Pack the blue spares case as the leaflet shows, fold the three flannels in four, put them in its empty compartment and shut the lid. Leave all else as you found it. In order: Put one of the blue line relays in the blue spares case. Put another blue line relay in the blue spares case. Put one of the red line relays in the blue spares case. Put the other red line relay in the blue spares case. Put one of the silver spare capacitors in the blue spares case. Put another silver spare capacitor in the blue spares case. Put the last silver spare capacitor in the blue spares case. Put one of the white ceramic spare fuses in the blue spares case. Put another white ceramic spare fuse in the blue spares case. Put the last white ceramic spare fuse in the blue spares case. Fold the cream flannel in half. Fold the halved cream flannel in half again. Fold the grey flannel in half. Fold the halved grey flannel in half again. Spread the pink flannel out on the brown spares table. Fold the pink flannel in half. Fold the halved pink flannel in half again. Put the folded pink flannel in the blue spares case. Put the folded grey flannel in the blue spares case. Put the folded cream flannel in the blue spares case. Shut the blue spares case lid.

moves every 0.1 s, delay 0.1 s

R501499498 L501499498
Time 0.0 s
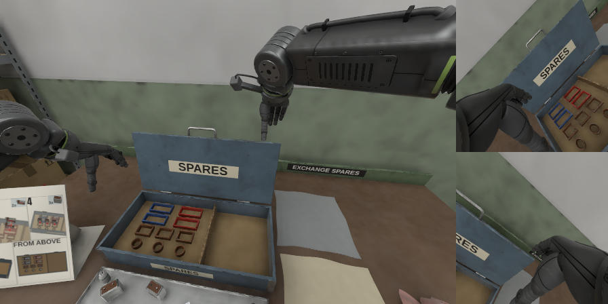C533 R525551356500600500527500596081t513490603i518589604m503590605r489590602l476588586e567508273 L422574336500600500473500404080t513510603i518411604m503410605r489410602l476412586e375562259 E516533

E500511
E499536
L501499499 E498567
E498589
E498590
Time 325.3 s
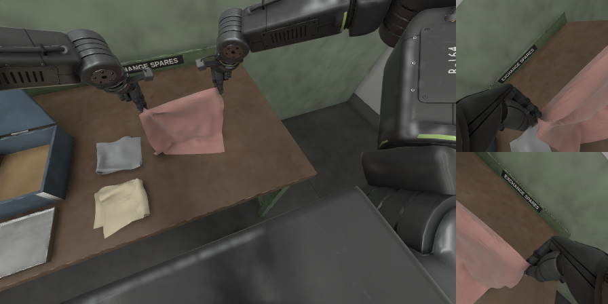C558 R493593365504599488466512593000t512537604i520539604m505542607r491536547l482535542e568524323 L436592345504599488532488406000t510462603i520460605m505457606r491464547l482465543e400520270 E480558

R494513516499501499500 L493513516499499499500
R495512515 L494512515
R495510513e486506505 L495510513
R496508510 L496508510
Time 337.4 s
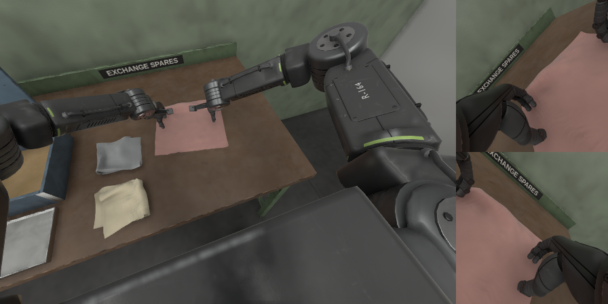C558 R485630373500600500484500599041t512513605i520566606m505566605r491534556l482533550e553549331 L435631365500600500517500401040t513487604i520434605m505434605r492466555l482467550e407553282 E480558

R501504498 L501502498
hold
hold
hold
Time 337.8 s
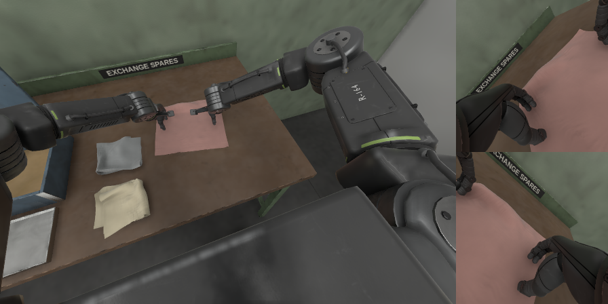C558 R485633372500600500483500599041t512513605i520566606m505566605r491534556l482533550e552550331 L436632365500600500517500401040t513487604i520434605m505434605r492466555l482467550e407554283 E480558

hold
hold
hold
R500499500 L500500500
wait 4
R500500499
R500501499 L500501499
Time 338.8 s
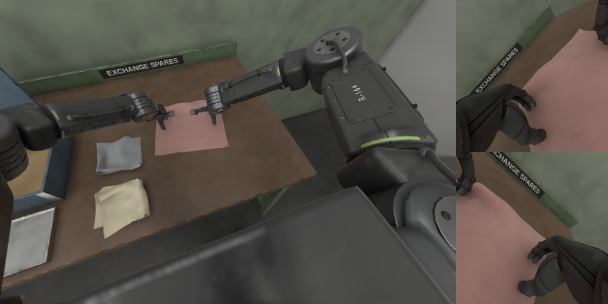C558 R485633373500600500483500599041t512513605i520566606m505566605r491534556l482533550e552550331 L436632365500600500517500401040t513487604i520434605m505434605r492466555l482467550e407554283 E480558

R500502499 L500502499
R500503499 L500503499
R500503499 L500503499
R500503499 L500503499
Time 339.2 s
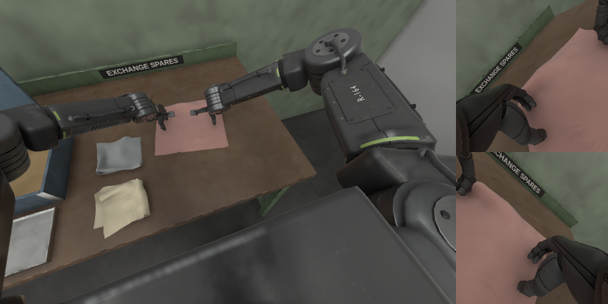C558 R485633373500600500483500599041t512513605i520566606m505566605r491534556l482533550e552551331 L436633366500600500517500401040t513487604i520434605m505434605r492466555l482467550e407554283 E480558

R501503499 L500503498
R501503499 L500503498
R501503499 L500503498
L500503499
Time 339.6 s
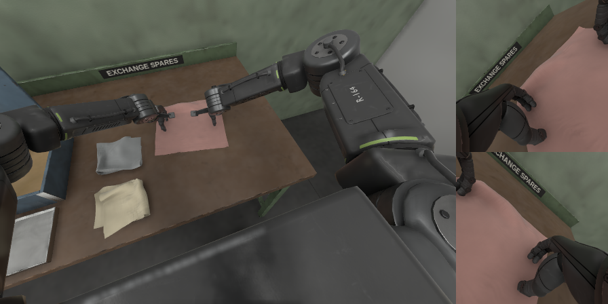C558 R485634373500600500483500599041t512513605i520566606m505566605r491534556l482533550e552551331 L436634366500600500517500401040t513487604i520434605m505434605r492466555l482467550e408555283 E480558

Ri500500499 L500504499
R500503499
R500503499500500499500 L500503499
hold
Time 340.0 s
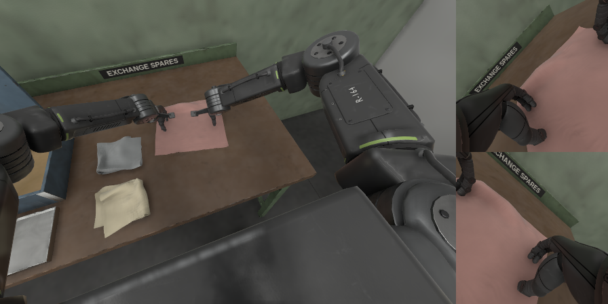C558 R485634373500600500483500599040t513513605i520566605m505566605r491534556l482533550e552552331 L435635366500600500517500401040t513487604i520434605m505434605r492466555l482467550e408556284 E480558

Lm500501501
hold
Li501499500
hold
Lm500500501
Rt500500499
Rt500503499i500498500m500497500 Lt500497500i499503500m500503500
Rt500505500i500496500m500495500 Lt500495500i499505500m500505500
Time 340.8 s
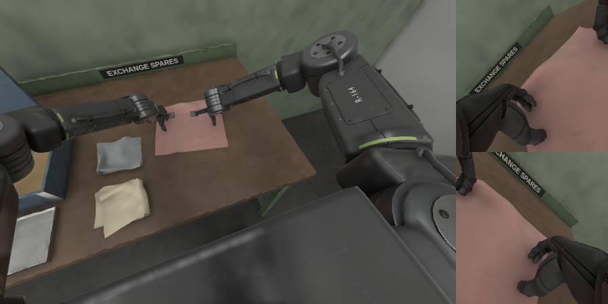C558 R485634373500600500483500599041t512513604i520566605m505566605r491534556l482533550e551552331 L435634366500600501517501401041t513488604i521434605m505434605r492466555l482467550e408556284 E480558

L500502498
Ri500496500m500496500 Lt500495500i500505500m500505500
Rt500504500i500496500m500496500 Lt500495500i500504500m500505500
Rt500504500m500496500 L500503499i500504500
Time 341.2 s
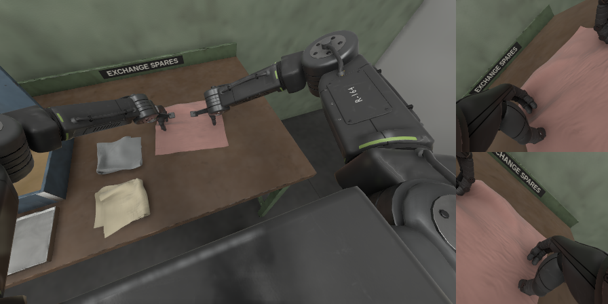C558 R485634373500600500483500599033t512515604i520562605m505561605r491534556l482533550e551552331 L435634366500600500517500401032t512484604i520439605m505440605r492466555l482467550e408556284 E480558

Rt500505500i500496500m500496500 Lt500495500i500504500m500504500
Rm500496500 Lt500495500i500504500m500504500
Rt500505500i500497500m500496500 Lt500495500i500504500m500504500
Rt500505500i500497500m500496500 Lt500495500i500504500m500504500
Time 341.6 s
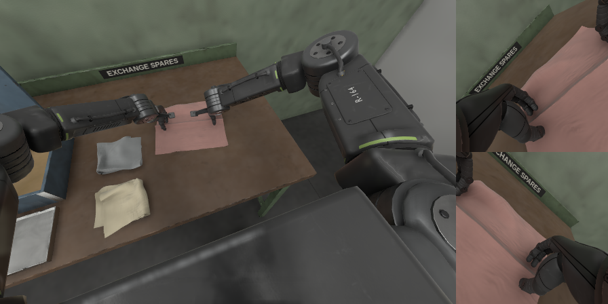C558 R485634373500600500483500599027t512518605i520558605m505557605r491534556l482533550e551552331 L435634366500600500517500401025t512482605i520444605m505445605r492466555l482467550e408556284 E480558

Rt500505500i500497501m500496501 L500502500t501494500i500504500m500504500
Rt501506500i500497501m500496501 Lt501494500i500504500m500504500
Rt501506500i500496500m500495500 L500503500t501494500i500505500m500504500
Rt501506500i500494500m500494500 Lt500494500i500505500m500505500
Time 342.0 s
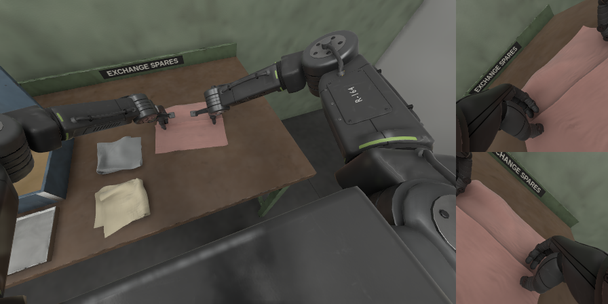C558 R485634373500600500483500599019t512522605i520554606m505552606r491534556l482533550e551552331 L436634366500600500517500401016t512477605i520448605m505449605r492466555l482467550e408556284 E480558

Rt500506500i500494500m500494500 Lt500494500i500505500m500505500
Rt500506500i500495500m500495500 Lt500493499i500505500m500505500
R500502499t500506500i500494500m500494500 Lt500493499i500505500m500505500
R500503499t500506500i500494500m500494500 L500502499t500493500i500505500m500505500
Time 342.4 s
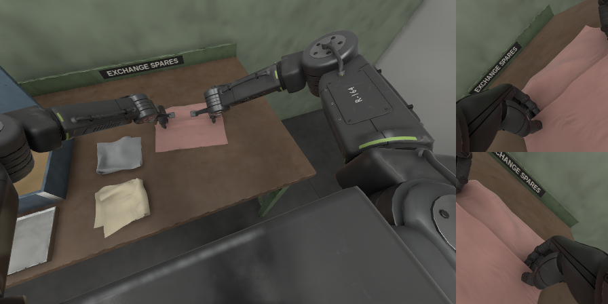C558 R485634373500600500483500599006t512528605i519548606m505545606r491534556l482533550e551552331 L436634366500600500517500401005t512472605i520454605m505455605r492466555l482467550e408556284 E480558

Rt500507499i500494499m500494499 L500502499i500506499m500505500
R501503499t500509499i500493498 L500503499t501496499i500504499m500502500
Rt501512496i499494498m499495497 Lt502482493i497509496m499509495r500500499l500500499
Rt503526489i496488495m498488493r500500498l501501498 Lt504468485i494515493m498515491r500500497l501500498
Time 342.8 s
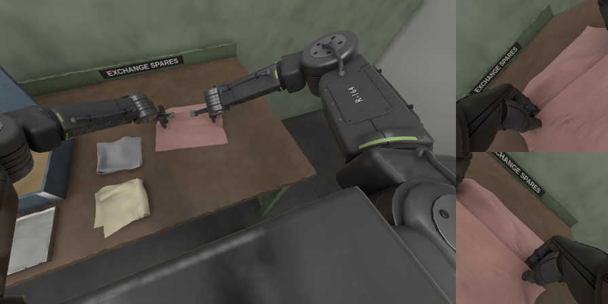C558 R485634373500600500483500599001t512529606i521543606m506541606r491534556l482533550e551552331 L436634366500600500517500401000t512470606i521458606m505458606r492466555l482467550e408556284 E480558

Rt505538479i493482491m497481488 Lt506460477i493518490m497519487
Rt506540477i493480490m497480487r500500497 L500502499m497519488l501499498
Rl501500498 Lr500500498l501500498
Rr500500498 L500503499r500500498
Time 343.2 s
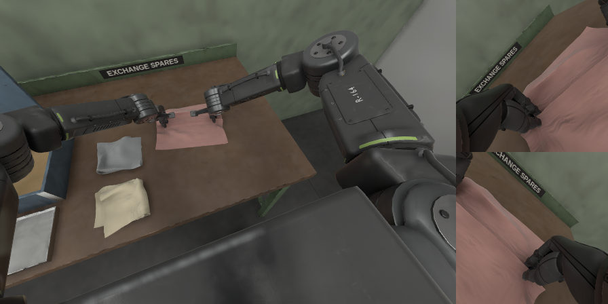C558 R485634373500600500483500599000t512530606i520541605m505541606r491534553l482534548e551552331 L436634366500600500517500401000t513469605i521459605m505459606r492466552l483467548e408556284 E480558

Ri493483491r500500498l500500498 Lr500500498l500500498
R500502499r500500498l500500498 Lr500500498l500500498
Rr500500498 Lr500500498
R500503500r500500498l500500498 Lr500500498l500500498
Rt506541477r500501498 Lr500499498
Rr500501498l500501498 Ll500499499
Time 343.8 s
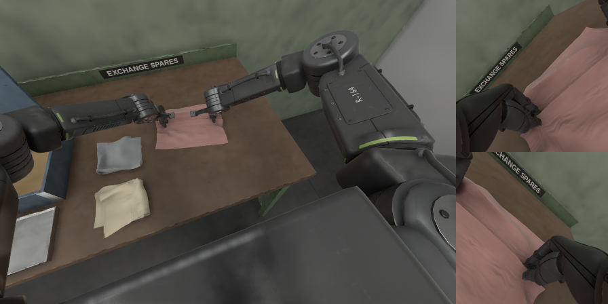C558 R485634373500600500483500599000t512530606i521540605m506541606r492534549l482533544e551552331 L435634366500600500517500401000t513468605i521459605m505460606r492466548l482467544e408556284 E480558

Rr500501498 Ll500499499
R501503499 Lr499499499
Rr500501499l500501499 Ll500499499
hold
Lr500499499
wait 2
R500499499 L500499499
R500495499 L500495498
R500488499500499500500 L500488498500499500500
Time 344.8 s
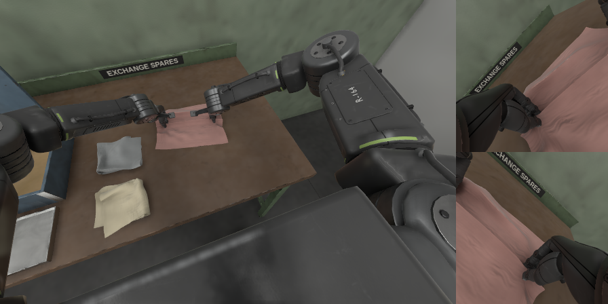C558 R485634373500600500483500599000t512530606i521540605m506541606r492536547l482535542e552551331 L436634366500600500517500401000t513468605i521459605m505460606r491464547l482465543e408556284 E480558

R500481499 L501481496
R500475498500499501500 L501474495
R500472498500498501500 L501472494500499500500
R500471499 L501471495500498500500
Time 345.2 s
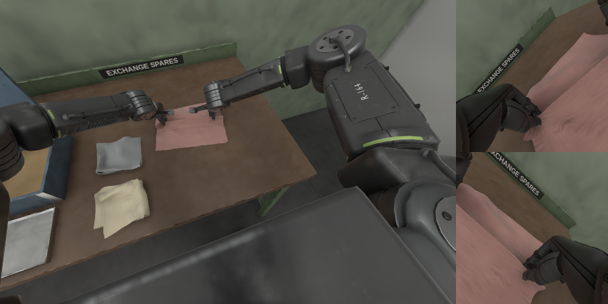C558 R485629372500600500483500598000t512530606i521540605m506542607r492536547l482535542e553549330 L436629365500600500518500402000t513468605i521459605m505460606r491464547l482465543e406552282 E480558

R499471500500498500500e502483499 L500471496
R499471500500498500500 L501471495500498500500
R498471500500497500500 L500471494500497500500e496480495
R497471500501496500500 L499471493501496500500
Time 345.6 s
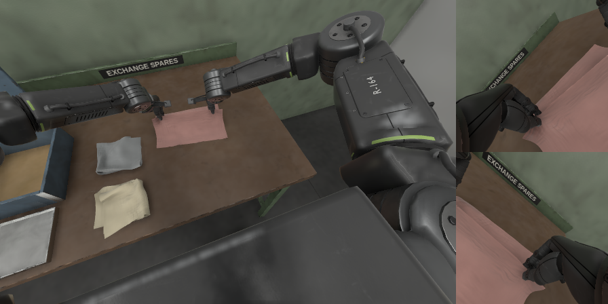C558 R485620373500600500481500598000t512530606i521540605m506542607r492536547l482535542e556543330 L436620364500600500520500402000t513468605i521459605m505460606r491464547l482465543e404547280 E480558

R496471501501495500500 L499471493502495500500
R496471502502495501500 L499471493502495500500
R495471502502495501500 L498471493502495500500
R496471502502495501500e502486497 L498471492501495501500
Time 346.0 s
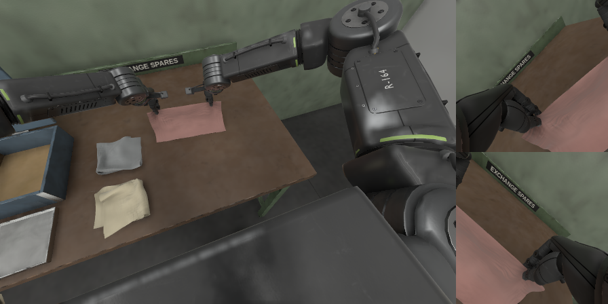C558 R483611373499600501476499597000t512530606i521540605m506542607r492536547l482535542e557538329 L436611362500600502524502403000t513468605i521459605m505460606r491464547l482465543e402541278 E480558

R496472502502494500500 L498472492502495501500
R496474502502495500500 L499474493502495501500e499486496
R497477501502496500500 L499478494502495500500e499485495
R497482501501497501500 L499482495e500489497
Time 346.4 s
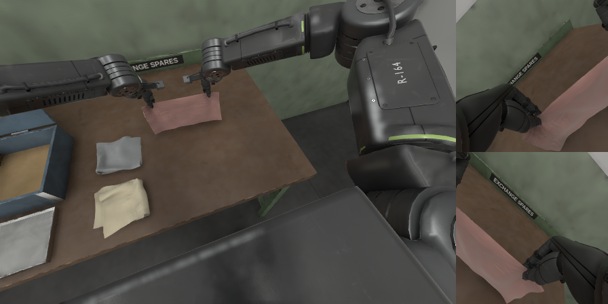C558 R482601374499600504470496595000t512530606i520540605m506542607r492536547l482535542e559533328 L435601360499600504530504405000t513468605i521459605m505460606r491464547l482465543e400536276 E480558

R498487500 L499487496500498500500
R499493500
R500496499500499500500 L500496498
hold
